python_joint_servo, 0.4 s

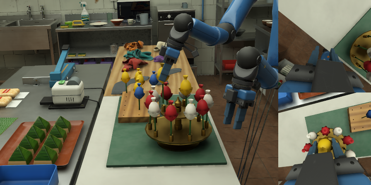R joints -48 44 69 -15 -96 45, 555 229 306, 38 3 -93, 0 -100 -3, 47. L joints 52 1 122 6 -109 -19, 333 503 218, 21 12 -97, 50 -87 0, 38. Torso joints 842. Base. Camera 606 1625 738, 3 -94 -34, -100 -2 -4
right.servo_j([-0.842, 0.774, 1.199, -0.267, -1.683, 0.784])
right.gripper.move(0.047)
left.servo_j([0.901, 0.019, 2.123, 0.097, -1.911, -0.336])
left.gripper.move(0.038)
torso.move(0.842)
base.move(0.000, 0.000, 0.000)

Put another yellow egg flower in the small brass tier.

right.servo_j([-0.842, 0.756, 1.166, -0.266, -1.633, 0.797])
right.gripper.move(0.041)
